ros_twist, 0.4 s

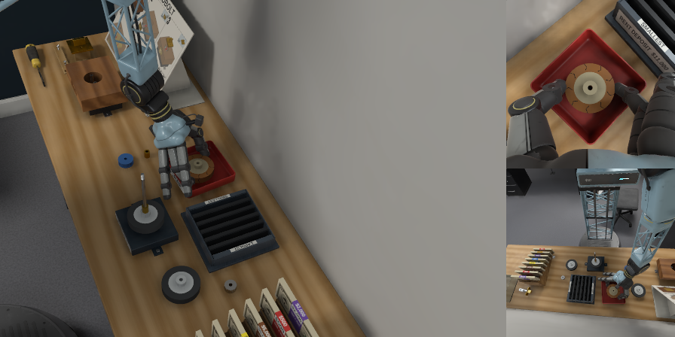R 717 121 829, 38 -37 -85, -70 -71 0, 83, tips 0 -55 176, 30 118 163, 0 51 178, -30 126 156. Camera 297 -812 1944, 37 57 -74, 89 -45 9

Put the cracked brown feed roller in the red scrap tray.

twist: {linear: {x: 0.001, y: 0.001, z: 0.000}, angular: {x: 0.00, y: 0.00, z: 0.00}}
gripper: {position: 0.087}
thumb: {thumb_x: 0.000, thumb_y: -0.022, thumb_z: 0.001}
index: {index_x: 0.000, index_y: -0.005, index_z: 0.004}
middle: {middle_x: 0.000, middle_y: 0.034, middle_z: 0.003}
ring: {ring_x: 0.000, ring_y: 0.000, ring_z: 0.000}
